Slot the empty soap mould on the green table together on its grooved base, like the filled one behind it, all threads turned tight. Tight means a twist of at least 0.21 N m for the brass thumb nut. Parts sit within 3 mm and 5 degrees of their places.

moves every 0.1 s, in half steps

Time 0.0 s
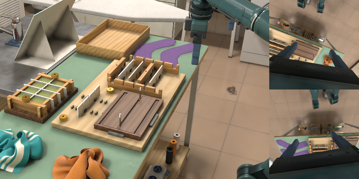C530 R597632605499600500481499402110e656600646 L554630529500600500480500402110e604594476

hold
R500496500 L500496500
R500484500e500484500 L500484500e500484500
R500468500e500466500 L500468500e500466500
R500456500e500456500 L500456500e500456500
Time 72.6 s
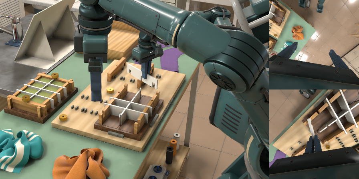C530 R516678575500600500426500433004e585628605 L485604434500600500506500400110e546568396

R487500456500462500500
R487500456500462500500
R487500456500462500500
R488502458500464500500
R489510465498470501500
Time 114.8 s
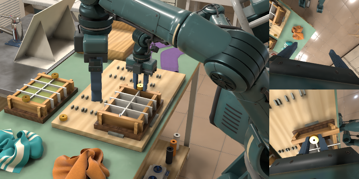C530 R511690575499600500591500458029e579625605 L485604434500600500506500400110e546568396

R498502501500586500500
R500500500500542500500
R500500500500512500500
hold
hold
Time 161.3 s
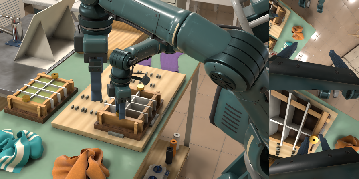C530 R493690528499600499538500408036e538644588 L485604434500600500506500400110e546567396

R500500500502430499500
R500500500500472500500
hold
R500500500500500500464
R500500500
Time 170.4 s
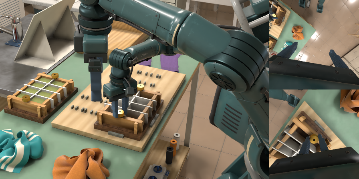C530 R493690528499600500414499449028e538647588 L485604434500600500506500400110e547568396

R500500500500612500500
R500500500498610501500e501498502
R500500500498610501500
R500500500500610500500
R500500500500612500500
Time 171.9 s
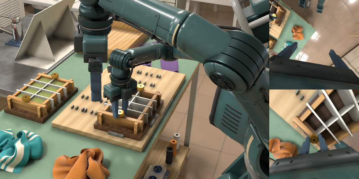C530 R493690528499600500583501555028e538652586 L485604434500600500506500400110e546568396

R500500500497612500500
R500500500500610500500
R500500500500604500500e499500498
R500500500500568500500
R500500500500528500500
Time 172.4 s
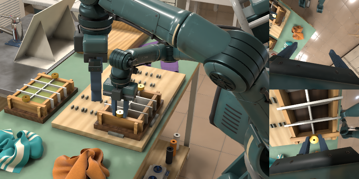C530 R493690528499600500596501471028e538653586 L485604434500600500506500400110e546568396

hold
hold
R500500500500498500510
R500500500500498500507
hold
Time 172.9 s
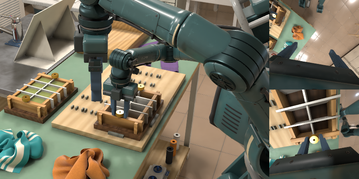C530 R493690528499600500594501466035e538653586 L485604434500600500506500400110e547568396

hold
R500500500500496500500
R500500500500460500500
R500500500500416500500
R500500500500394500500
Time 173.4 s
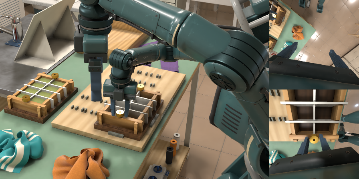C530 R493690528499600500600501496035e538653586 L485604434500600500506500400110e547568396

R500500500500390500500
R500500500501390502500
R500500500501388502500
R500500500500388500500
R500500500500390500500
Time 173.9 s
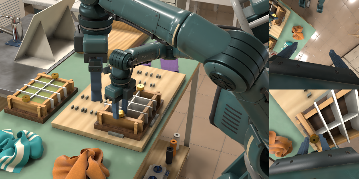C530 R493690528499600500554501584035e538651587 L485604434500600500506500400110e547568396

R500498500500390500500
R500500500501388502500
R500500500501390502500
R500500500500390500500
R500500500500390500500
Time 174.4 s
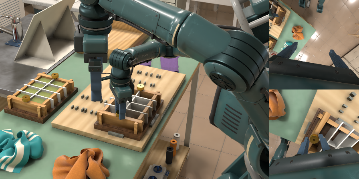C530 R493690528499600500457500590035e538649587 L485604434500600500506500400110e547568396

R500500500500390500500
R500500500500388500500
R500500500500390500500
R500500500500390500500
R500498500501390502500
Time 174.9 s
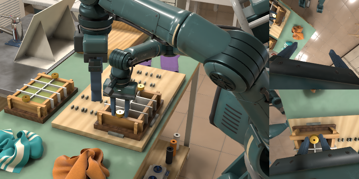C530 R493690528500600500402500520035e538648588 L485604434500600500506500400110e546568396

R500498500501390502500
R500500500500390500500
R500500500500390500500
R500500500500388500500
R500500500500388500500
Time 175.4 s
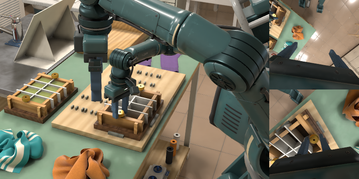C530 R493690528499600499441499419035e538646588 L485604434500600500506500400110e546568396

R500500500500390500500e500488503
R500500500501390502500
R500500500501390502500
R500500500502390499500
R500500500502394499500
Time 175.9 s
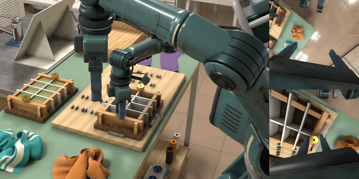C530 R493690528499600500537500407035e537644588 L485604434500600500506500400110e547568396

R500500500500428500500
hold
hold
R500500500500500500465
hold
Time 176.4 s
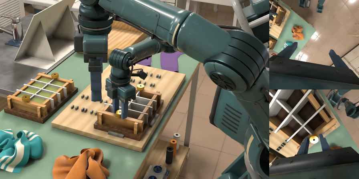C530 R493690528499600500565500424033e537644588 L485604434500600500506500400110e547568396

hold
hold
R500500500500506500500
R500500500500540500500
R500500500500578500500
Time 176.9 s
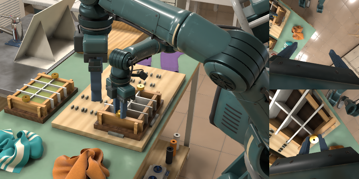C530 R493690528499600500555500417028e537644588 L485604434500600500506500400110e547568396

R500500500500598500500
R500500500500604500500
R500500500500606500500
R500500500500604500500
R500500500500604500500
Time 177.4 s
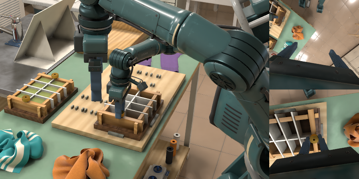C530 R493690528499600500465500406028e537646588 L485604434500600500506500400110e547568396

R500500500499604498500
R500500500497604500500e501496502
R500500500498604501500
R500500500500604500500
R500500500500604500500
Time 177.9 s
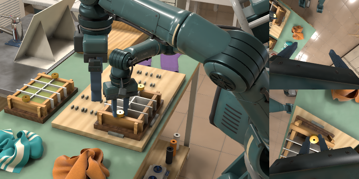C530 R493690528499600500403499475028e537646588 L485604434500600500506500400110e546568396

R500500500498604501500
R500500500498604501500
R500500500500604500500
R500500500500606500500
R499500498500604500500
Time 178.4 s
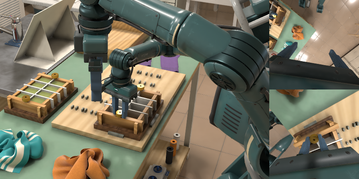C530 R493690528499600500425499566028e538648587 L485604434500600500506500400110e546568396

R500500500498604501500
R500500500498604501500
R500500500499606498500
R500500500499606498500
R499500498500606500500
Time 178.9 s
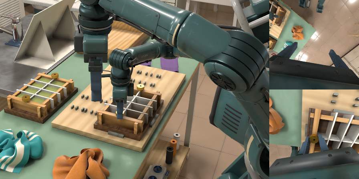C530 R493690528499600499510501599029e538650587 L485604434500600500506500400110e546568396

R500500500500606500500
R500500500497606500500
R500500500497606500500
R500500500500602500500
R500500500500568500500
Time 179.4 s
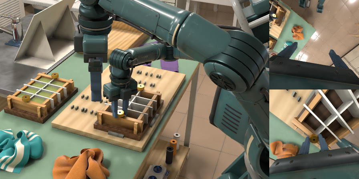C530 R493690528499600500587501549030e538652586 L485604434500600500506500400110e546568396

R500500500500526500500
hold
hold
R500500500500500500510
R500500500500500500507
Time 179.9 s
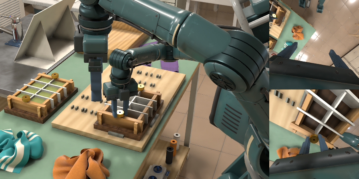C530 R493690528499600500592501539033e538653586 L485604434500600500506500400110e546568396

hold
hold
R500500500500496500500
R500500500500466500500
R500500500500430500500
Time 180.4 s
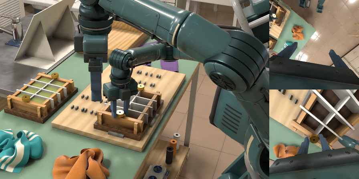C530 R493690528499600500584501554036e538653586 L485604434500600500506500400110e546568396

R500500500500410500500e500484506
R500500500500406500500
R500500500500408500500
R500500500500406500500
R500500500500406500500
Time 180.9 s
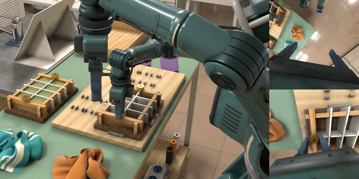C530 R493690528500600500513500599036e538650587 L485604434500600500506500400110e546568396

R500500500501406502500
R500500500501406502500
R500500500500406500500
R500500500500406500500
R500500500500412500500
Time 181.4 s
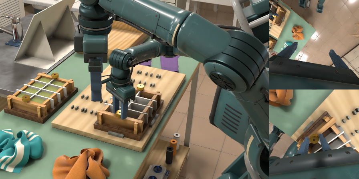C530 R493690528499600500432500574036e538648587 L485604434500600500506500400110e546568396

R500500500500442500500
R500500500500478500500
hold
R500500500500500500464
hold
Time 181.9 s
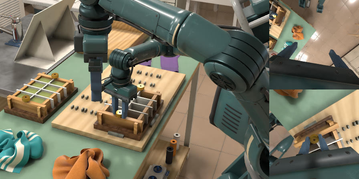C530 R493690528499600500420499561029e538648587 L485604434500600500506500400110e546568396

hold
hold
R502500499500504500500
R502500499500532500500
R502500499500564500500
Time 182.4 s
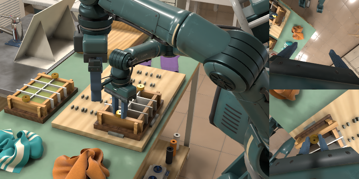C530 R492690528499600500430500572030e538648587 L485604434500600500506500400110e546568396

R501500502500582500500
R503500500500588500500
R500500500500586500500
R500500500499580498500
R500500500500554500500
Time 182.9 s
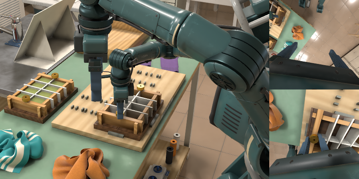C530 R493690528499600500497500600030e538650587 L485604434500600500506500400110e547568396

hold
hold
R500500500500502500500
hold
hold
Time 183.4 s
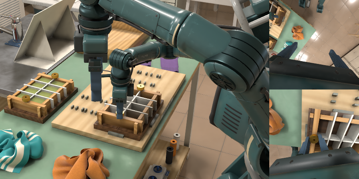C530 R493690528499600500502500600029e538650587 L485604434500600500506500400110e546568396

R500500500500534500500
R500500500500570500500
R500500500500584500500
R500500500497586500500
R500498500497586500500
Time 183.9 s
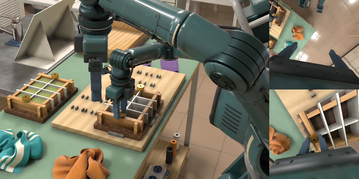C530 R493690528499600500561501579029e538651586 L485604434500600500506500400110e547568396

R500500500499580498500e500498500
R500500500500550500500
hold
R500500500498504501500
hold
R500500500500502500500
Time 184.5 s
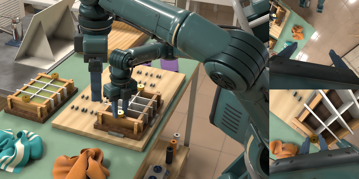C530 R493690528499600500581501558029e538651587 L485604434500600500506500400110e546567396

hold
hold
R500500500500534500500
R500500500500568500500
R500500500500582500500
R500500500500576500500
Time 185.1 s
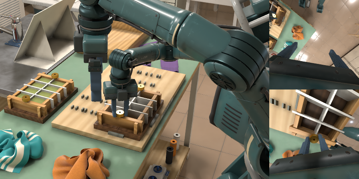C530 R493690528500600500597500523030e538652586 L485604434500600500506500400110e546567396

R500500500498550501500
hold
hold
hold
R501500502500500500510
R501500502500500500507
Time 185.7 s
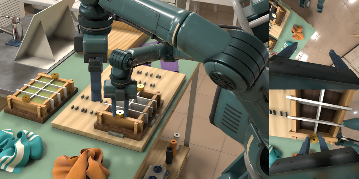C530 R493690528499600500600501502029e538653586 L485604434500600500506500400110e546567396

hold
hold
R499500498500480500500
R499500498500442500500
R500500500500416500500
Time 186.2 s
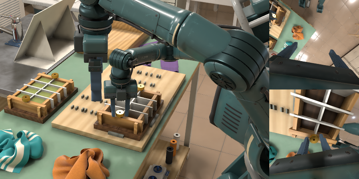C530 R493690528499600500598501521036e538652586 L485604434500600500506500400110e547567396

R500500500500408500500
R500498500501406502500
R500498500501406502500
R500500500500406500500
R500500500500406500500
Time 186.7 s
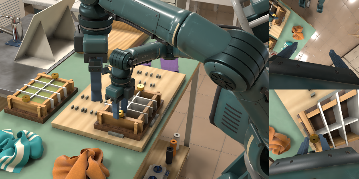C530 R493690528499600500548501588036e538651587 L485604434500600500506500400110e547567396

R500500500500406500500
R500500500500406500500
R500500500500406500500
R500500500501406502500
R500500500501428502500
